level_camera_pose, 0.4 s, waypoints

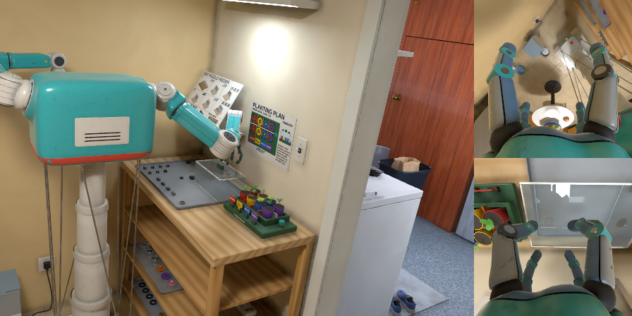R 47 680 1946, 1 100 -1, 23 1 97, 62, tips 0 -38 123, 38 0 123, 0 38 123, -38 0 123. L -755 506 1896, 0 100 0, 85 0 53, 126, tips 0 73 123, 73 0 123, 0 -73 123, -73 0 123. Base. Camera 872, 4 32 95, 99 -12 0
R512670737501600499523501597062t500500500i500500500m500500500r500500500 L311627724500600500585500553126t500500500i500500500m500500500r500500500 B500500500

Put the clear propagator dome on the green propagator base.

R501670751501600499523500597063
